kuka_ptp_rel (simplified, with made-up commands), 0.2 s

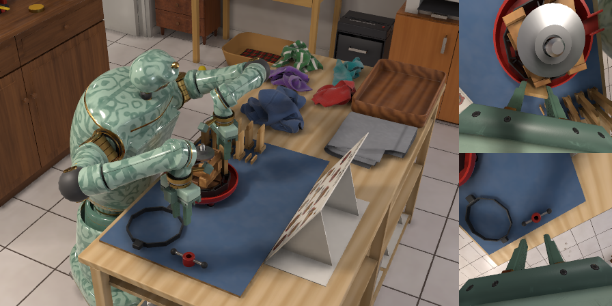R joints 151 60 -105 92 -122 138 -92, 537 -371 191, 0 1 -100, 95 -30 0, 34. L joints 132 18 -83 108 -109 120 -75, 455 29 133, 0 1 -100, -81 58 0, 36. Torso joints 116. Base. Camera 1235 -1454 1297, -37 73 -57, 89 46 1

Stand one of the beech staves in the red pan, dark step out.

R: PTP_REL {A1 -0.09, A2 -0.01, A3 0.01, A4 -0.04, A5 0.01, A6 -0.06, A7 0.01}
L: PTP_REL {A1 -0.64, A2 0.08, A3 -0.26, A4 0.49, A5 -0.33, A6 -0.55, A7 0.54}
L: GRIP(26.2)
